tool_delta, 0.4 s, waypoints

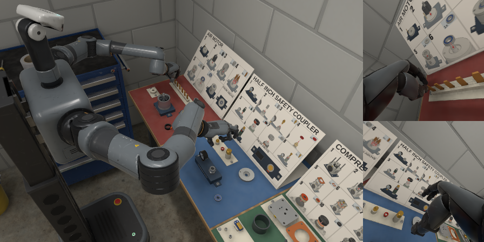R 162 863 751, 32 94 10, 91 -34 24, 78, tips 17 -1 123, 28 94 125, 6 94 125, -13 40 67. L -45 976 1302, 1 95 31, -58 26 -77, 0, tips 19 -45 121, 25 -59 122, 6 -44 75, -13 -40 67. Base. Camera 1861, 0 71 70, 100 0 0

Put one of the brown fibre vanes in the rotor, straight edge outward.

R500500500500500500501t500500500i500500500m500500500r500500500 L507547394498510542501t503491496i500507498m500500500r500500499 B500500500
